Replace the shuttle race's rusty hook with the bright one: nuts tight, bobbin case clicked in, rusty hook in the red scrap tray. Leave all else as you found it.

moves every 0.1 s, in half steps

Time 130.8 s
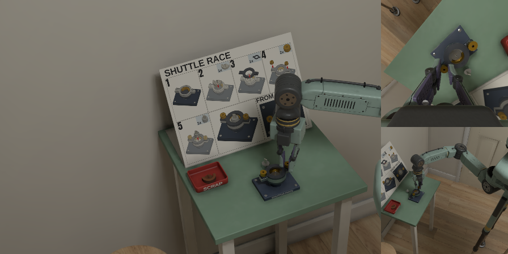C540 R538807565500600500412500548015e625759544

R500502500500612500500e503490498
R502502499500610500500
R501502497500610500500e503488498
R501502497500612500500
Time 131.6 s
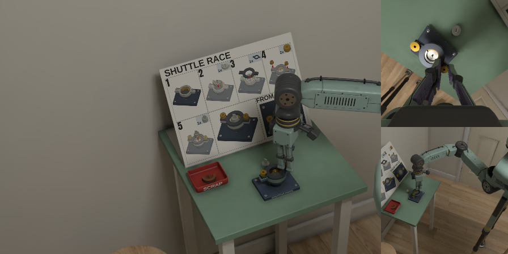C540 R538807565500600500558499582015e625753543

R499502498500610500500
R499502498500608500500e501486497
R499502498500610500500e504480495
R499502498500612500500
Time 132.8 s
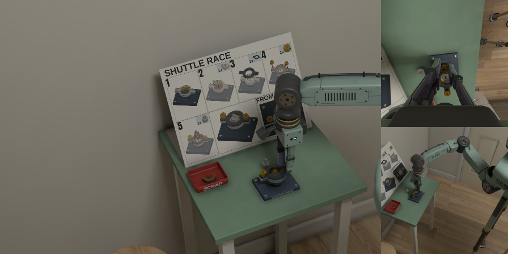C540 R538807565501600500520500402015e625742541

R497500499500520500509
R497500499501508502500
R500500500501502502500
hold
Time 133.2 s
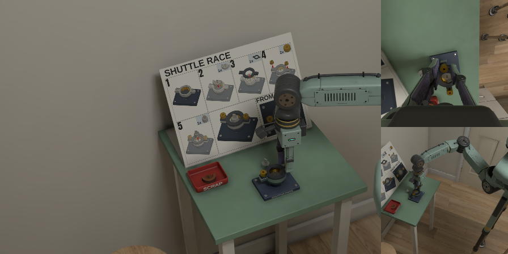C540 R538807565500600500514500401024e625742541

hold
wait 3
R500500500500454500500e500502500
R500500500500408500500
R500500500500392500500e501522506
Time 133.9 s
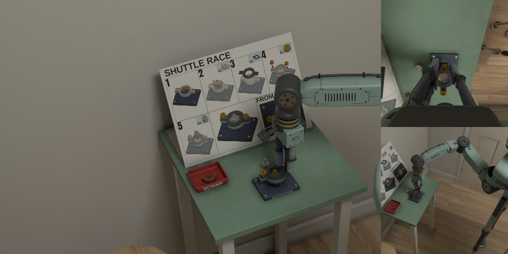C540 R538807565500600500546500411024e625743541

R501500502500390500500
R500500500499390498500e499520505
R500500500500388500500
R500500500500390500500e502518503
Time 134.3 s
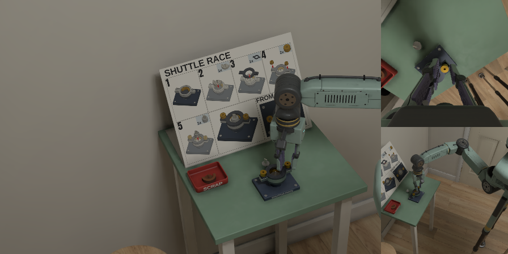C540 R538807565500600500597500475024e625748542

R500500500500390500500
R500500500502390499500e499514503
R500502500500392500500
R500500500500390500500e499514503
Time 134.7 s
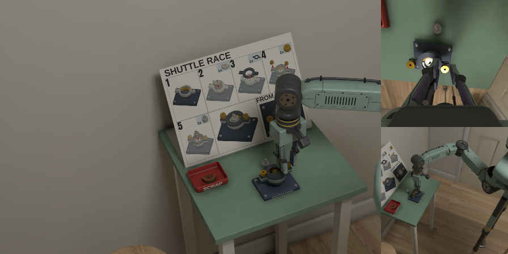C540 R538807565500600500584500554024e626752543

R500500500500388500500
R500500500500392500500e495512503
R500500500500388500500
R500500500502390499500e497508502
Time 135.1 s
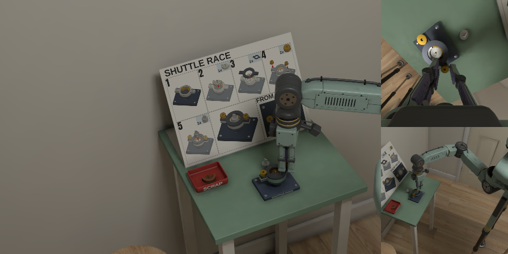C540 R538807565500600500515500599024e625755544

R500502500502390499500
R500500500500390500500e497510502
R500500500500388500500
R500500500500388500500e498506501
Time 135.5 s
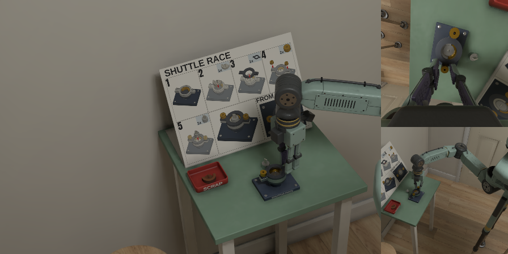C540 R538807565500600500437500577024e625758544

R500500500500390500500
R500500500500390500500
R500502500500388500500e498506501
R500500500500390500500
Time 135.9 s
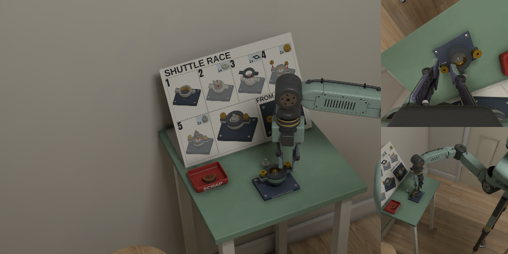C540 R538807565500600500400500504024e625760544

R500498500500392500500
R500500500500390500500e498508501
R498502501500394500500
R500500500500424500500
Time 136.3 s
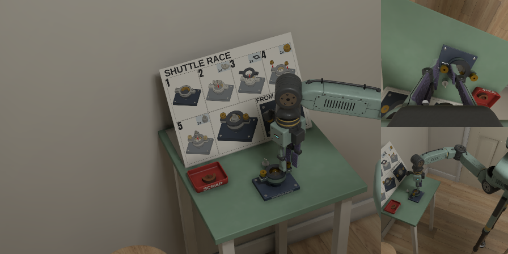C540 R538807565500600500428500431024e624762544

R500500500500456500483
R500500500500480500500
R499500498500492500500e502490499
Re502490499
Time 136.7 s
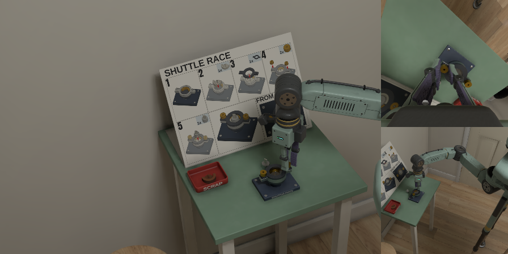C540 R538807565500600500445500417016e624762544

hold
hold
R500500500500500500500
hold
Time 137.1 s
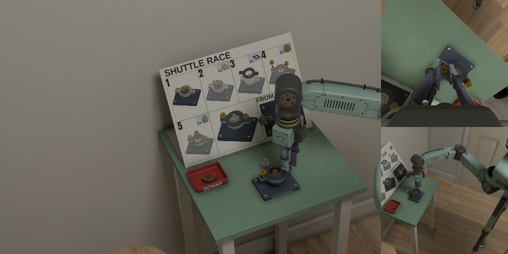C540 R538807565500600500445500417015e625761544

hold
R499500498500546500500
R499500498500592500500
R499500498500610500500e502490499
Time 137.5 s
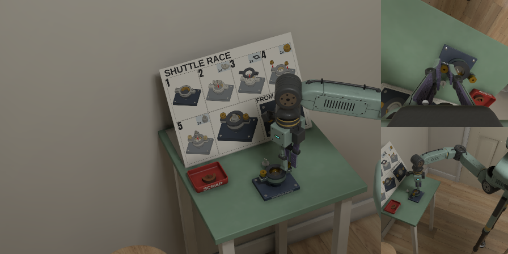C540 R538807565500600500420500439015e624762544

R499500498500612500500
R499500498500610500500e502492499
R499500498500612500500
R499500498500612500500e503488498
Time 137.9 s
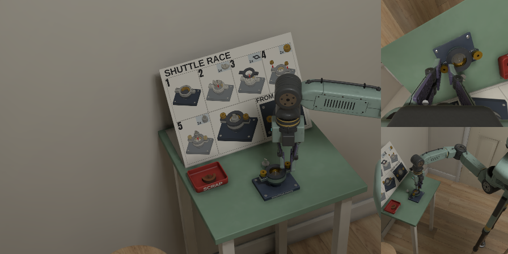C540 R538807565500600500402500519015e625760544

R499500498500610500500
R499500498500610500500e497488499
R499500498500610500500
R501500497498610501500e503488498
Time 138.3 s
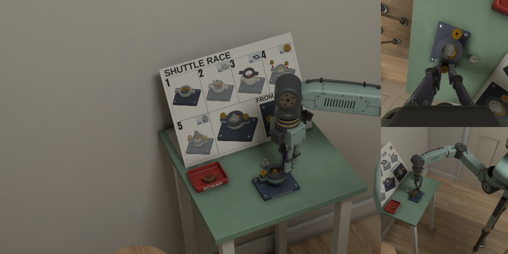C540 R538807565500600501448500586014e625757544

R499500498498610501500
R499498498500610500500e499486498
R499498498500610500500
R499498498500610500500e499486498
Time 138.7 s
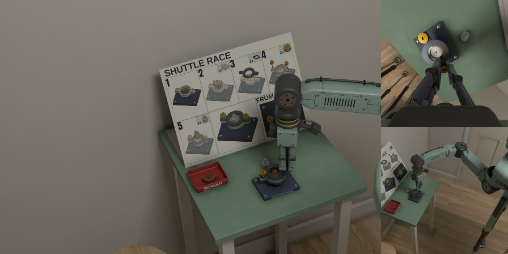C540 R538807565500600500529500596014e625755544

R499498498500610500500
R499498498500612500500e502482496
R499498498501610502500
R499498498501610502500e502482496
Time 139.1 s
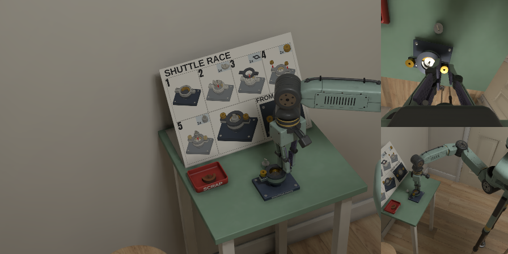C540 R538807565501600500591499542014e625752543

R499498498500610500500
R499498498500612500500e500478496
R499498498501610502500
R499498498501610502500e500480496
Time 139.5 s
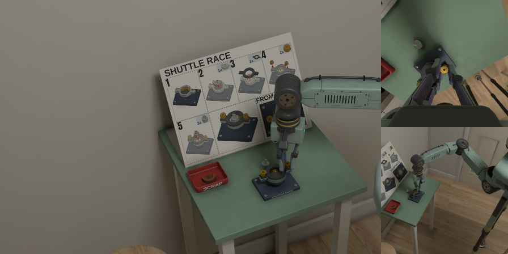C540 R538807565501600500592500462014e625748542

R497498499500612500500
R497498499500610500500e499476494
R497498499501604502500
R499498498501576502500
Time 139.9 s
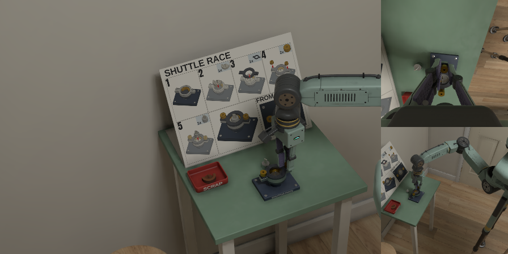C540 R538807565501600500535500406014e625743541

R499498498501544502510
R499498498500520500509e499492498
R497498499500508500500
R498498501
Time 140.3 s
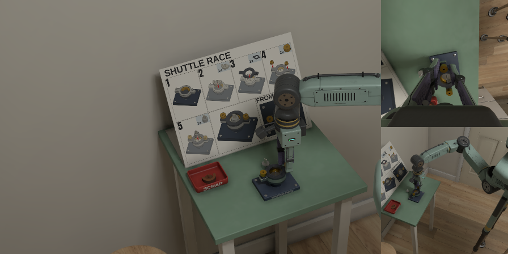C540 R538807565501600500514500401024e624742541

hold
hold
hold
hold
hold
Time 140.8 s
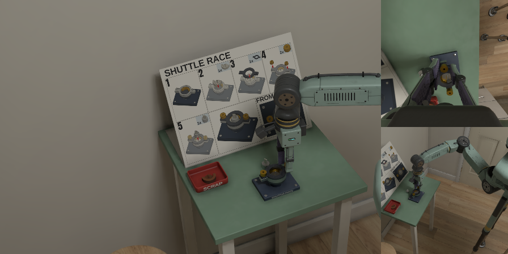C540 R538807565500600500514500401024e625742541

R500500500500454500500
R500500500500408500500e505518504
R501500502500392500500
R501500502500390500500e502518503
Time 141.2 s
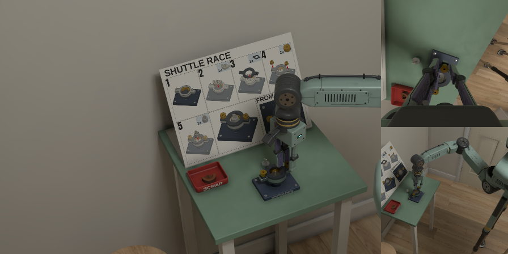C540 R538807565500600500571500430024e625745542

R500502500500388500500
R500500500500390500500e500518504
R500500500500388500500
R500500500500390500500e498516504
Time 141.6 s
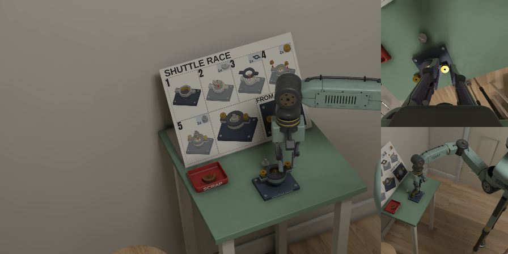C540 R538807565500600500600500506024e626750543

R500502500499388498500
R500500500500390500500e499514503
R500500500500388500500
R500500500500390500500e501512502
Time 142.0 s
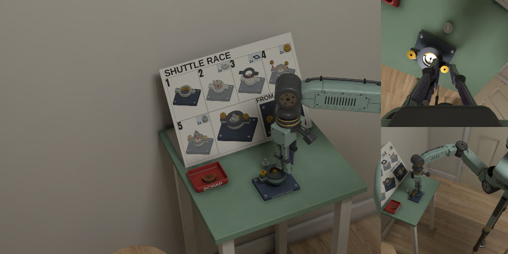C540 R538807565500600500563500578024e625753543

R499500498500390500500
R500498500500388500500e501514502
R500500500500388500500
R500502500500388500500e497510502
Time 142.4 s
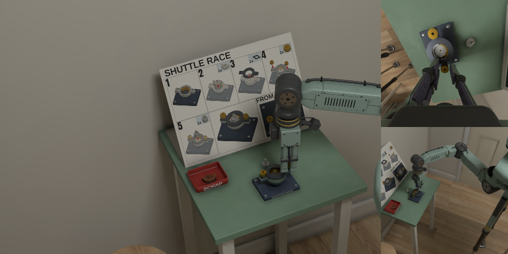C540 R538807565500600500484500599024e625757544

R500502500500390500500
R500500500500388500500e498508501
R500500500500390500500
R500500500500390500500e498506501
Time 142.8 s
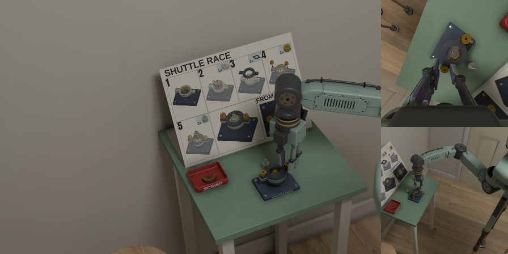C540 R538807565500600500416500554024e625759544

R500500500500390500500
R500500500500388500500e498506501
R500500500500390500500
R500500500501390502500e498506501
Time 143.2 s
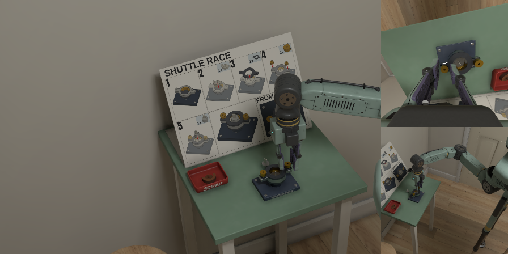C540 R538807565500600500404500473024e624760544

R499500498501390502500
R500500500500396500500e498508501
R500500500500426500500
R500500500500458500484
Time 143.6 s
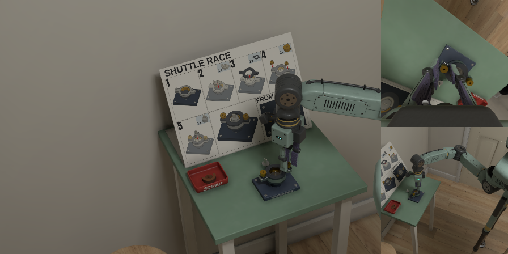C540 R538807565500600500440500420024e624762544

R500500500500480500500
R500500500500492500500
hold
hold
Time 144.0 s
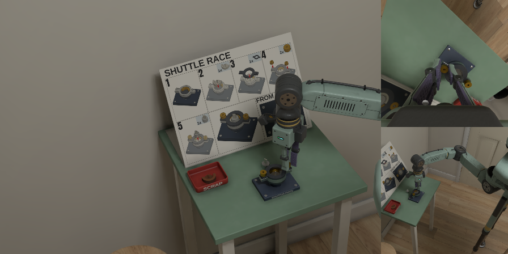C540 R538807565500600500445500417015e624763544

hold
hold
hold
R500500500500546500500e502492499
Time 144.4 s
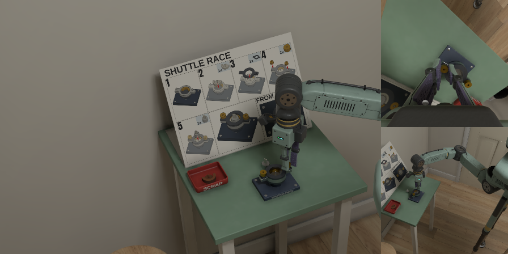C540 R538807565500600500441500419015e625763544

R500500500500592500500
R500500500500608500500e502490499
R500500500500610500500
R500500500500610500500e502492499
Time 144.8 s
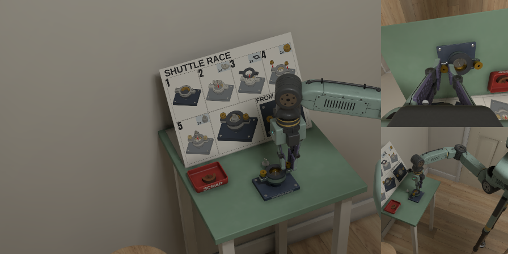C540 R538807565500600500401500488015e625761544

R500500500500610500500
R500500500500610500500e502492499
R499500498500612500500e503486498
R499500498500610500500
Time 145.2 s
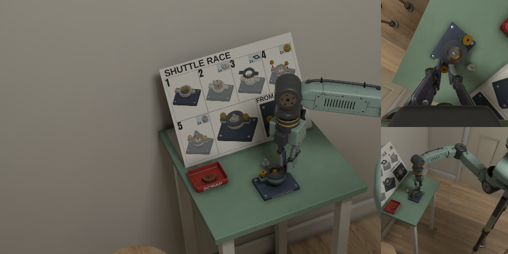C540 R538807565500600500424500565015e625759544

R499500498500610500500e503490498
R499500498500612500500
R501500497500610500500e503490498
R501500497498610501500
